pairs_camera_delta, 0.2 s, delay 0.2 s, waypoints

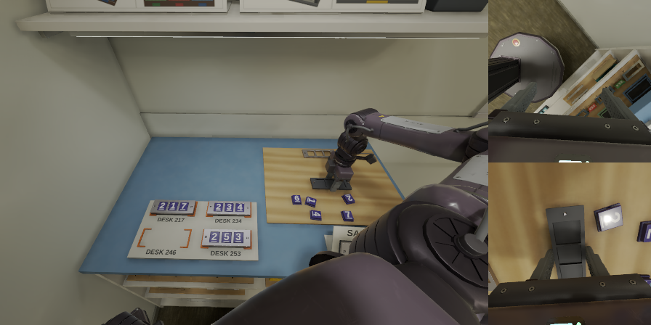R 344 80 772, 0 69 72, -4 72 -69, 51. L -208 420 444, -12 69 72, -62 -61 49, 110. Base. Head -34 46. Camera 641, 0 -69 -72

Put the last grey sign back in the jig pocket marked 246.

R: position x=-9 y=-15 z=-16 rotation rx=+0.1 ry=+0.0 rz=+0.0 grip=-10 | L: position x=+0 y=+0 z=+0 rotation rx=+0.0 ry=-0.5 rz=-0.2 | base forward=+0 left=+0 turn_left=+0.0
